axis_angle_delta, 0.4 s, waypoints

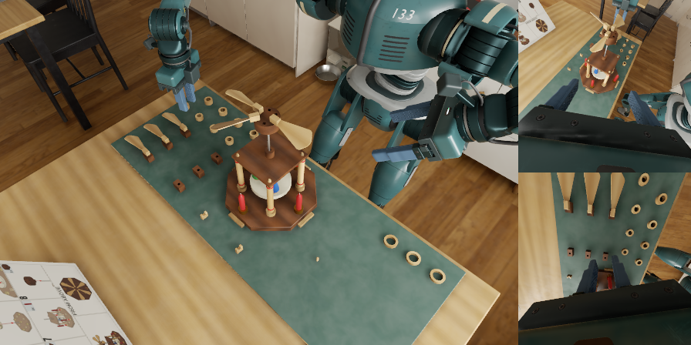R 521 -240 197, 0 -1 -100, -93 -36 0, 26. L 403 232 337, 24 -75 -62, -95 -31 1, 90. Base. Camera 864 421 833, -39 -46 -79, -72 69 -5

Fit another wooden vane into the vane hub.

right position: -1.2 -8.9 -12.0; rotation: 0.02 -0.01 -1.00 20.9
left position: 0.0 0.0 0.0
